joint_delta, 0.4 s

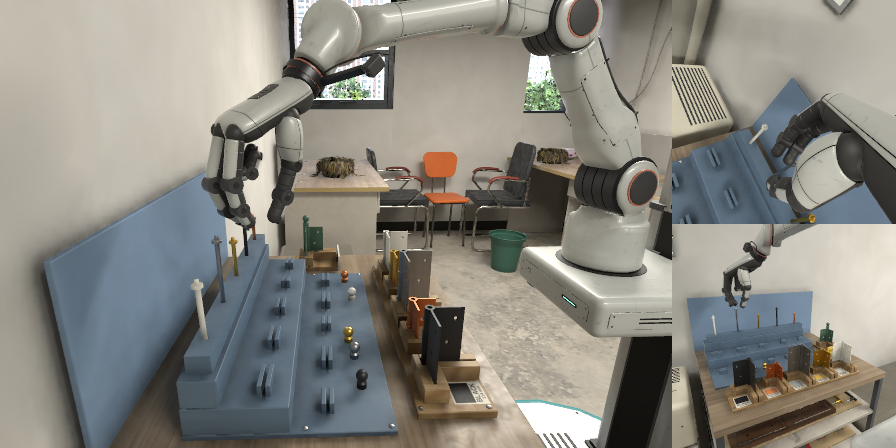R joints -14 28 73 7 50 -44, 765 249 213, 5 4 -100, 82 56 6, 26, tips 21 43 176, 34 90 178, 9 90 178, -14 57 94, -30 55 85. Torso joints 485. Base. Camera 675 801 359, -3 -96 -29, -100 4 0

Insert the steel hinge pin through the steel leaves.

R489584393360483728501t500500500i500500500m500501500r500500500l500500500 B500500500
